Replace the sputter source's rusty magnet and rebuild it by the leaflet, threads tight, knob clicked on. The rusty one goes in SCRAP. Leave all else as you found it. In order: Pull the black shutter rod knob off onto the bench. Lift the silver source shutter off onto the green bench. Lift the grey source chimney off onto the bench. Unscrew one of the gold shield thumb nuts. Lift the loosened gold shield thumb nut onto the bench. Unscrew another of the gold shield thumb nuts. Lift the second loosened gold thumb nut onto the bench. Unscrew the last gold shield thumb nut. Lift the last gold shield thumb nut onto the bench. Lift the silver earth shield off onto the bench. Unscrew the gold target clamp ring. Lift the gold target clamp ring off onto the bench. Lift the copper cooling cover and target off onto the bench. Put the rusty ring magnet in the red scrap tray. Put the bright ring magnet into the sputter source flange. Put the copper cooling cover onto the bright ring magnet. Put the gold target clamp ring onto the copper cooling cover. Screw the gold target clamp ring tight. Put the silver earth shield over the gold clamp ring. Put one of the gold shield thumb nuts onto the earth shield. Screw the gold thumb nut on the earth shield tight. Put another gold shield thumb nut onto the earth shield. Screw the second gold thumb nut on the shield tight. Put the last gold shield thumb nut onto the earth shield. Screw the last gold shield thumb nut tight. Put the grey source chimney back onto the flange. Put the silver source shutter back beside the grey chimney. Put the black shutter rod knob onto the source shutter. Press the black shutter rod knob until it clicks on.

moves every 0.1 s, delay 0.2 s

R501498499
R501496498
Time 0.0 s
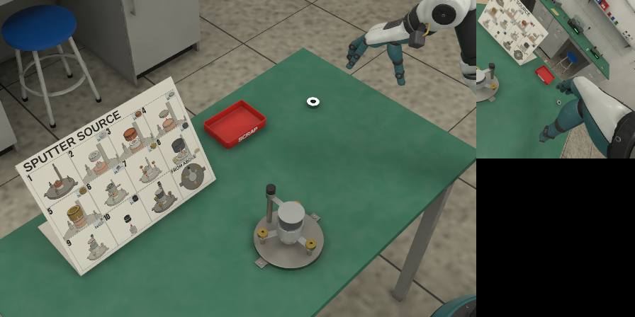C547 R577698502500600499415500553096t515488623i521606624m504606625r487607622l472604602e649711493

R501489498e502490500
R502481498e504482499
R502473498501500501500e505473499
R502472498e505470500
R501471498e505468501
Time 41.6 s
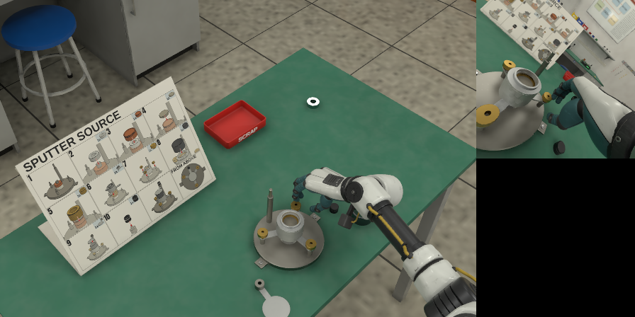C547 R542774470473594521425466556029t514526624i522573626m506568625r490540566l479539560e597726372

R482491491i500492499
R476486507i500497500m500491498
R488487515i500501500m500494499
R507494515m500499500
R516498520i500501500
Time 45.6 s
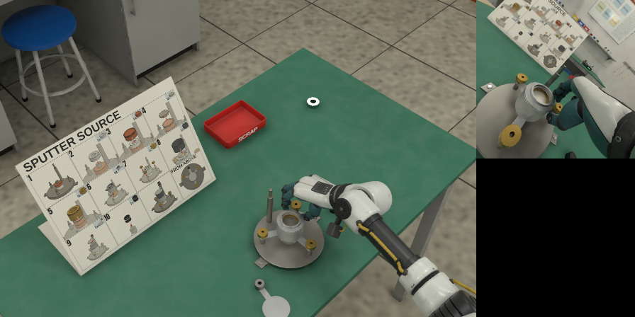C547 R534772465473594520424466556028t515525624i524567625m507570625r490540566l479539560e597730368

R516498519i500501500m500501500
R515499524
R511503511t493505500
R506507491t496505499
R505505486t499502500
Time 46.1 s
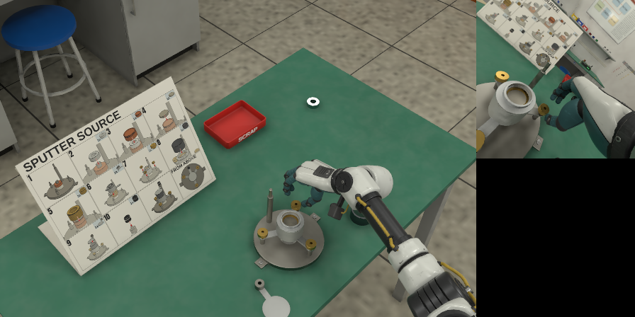C547 R537770475472594520424466556030t516523625i524568625m506568625r490540566l479539560e589725375

hold
R500496497t501499500
hold
hold
hold
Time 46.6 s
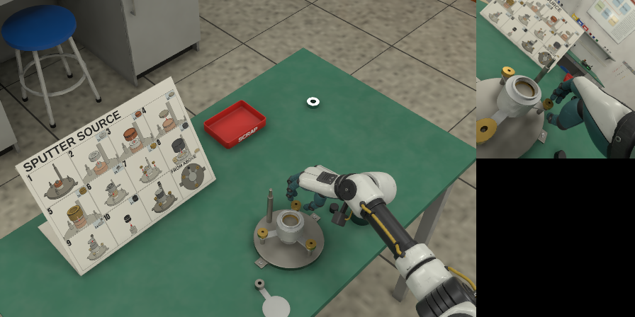C547 R539772471473594520424466556027t514526624i524568625m506568625r490540566l479539560e593727373

R510500498
R516501496
R504501489
R487500482
R483500477i500494499
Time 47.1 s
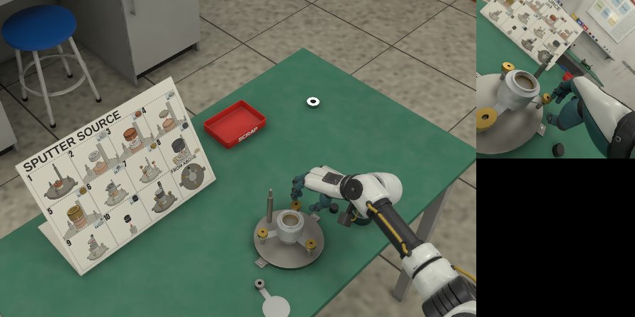C547 R542773471473594520424466556030t515525624i524572626m506568625r490540566l479539560e596726373

R488499477i501491498
R482493490i500492498
R476488507i500497499m500491498
R487488514i500501501
R507494514i500502501m500499500
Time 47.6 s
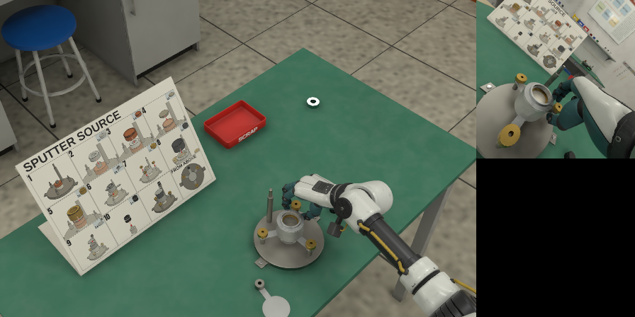C547 R534771465473594520424466556028t515525624i524566624m506570626r490540566l479539560e598730368

R516498519t499501500
R515498524t494501500i500501500m500501500
R511503511t493505500m500501500
R507508492t495506499
R505506486t499502500
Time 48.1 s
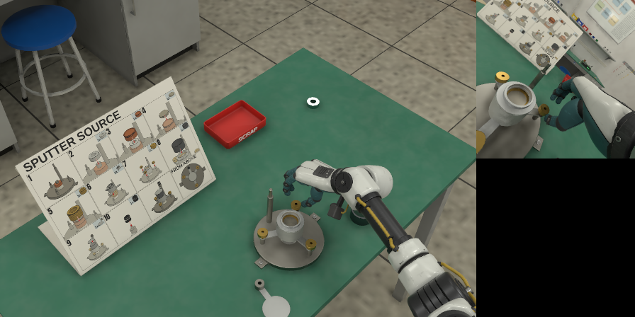C547 R537770474472594520424466556030t516523625i524568625m506568625r490540566l479539560e589725375

hold
Rt501499500
hold
hold
hold
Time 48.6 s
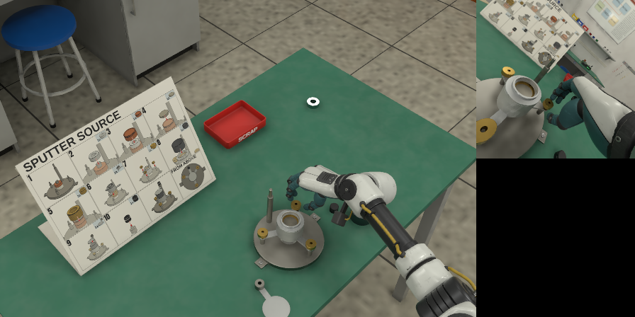C547 R539772471473594520424466556028t514525624i524568625m506568625r490540566l479539560e593727373

R509499498
R516500496
R504500489
R487500482
R484500477i500494499
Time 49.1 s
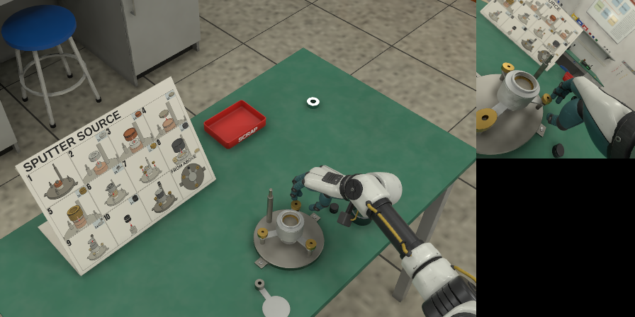C547 R542773471473594520424466556030t514525624i524573626m506568625r490540566l479539560e596726373

R489500478i500492499
R483494493i499492499
R477489509i500497500m501492499
R487489515500500500500i500501500m500494499
R505494512m500499500
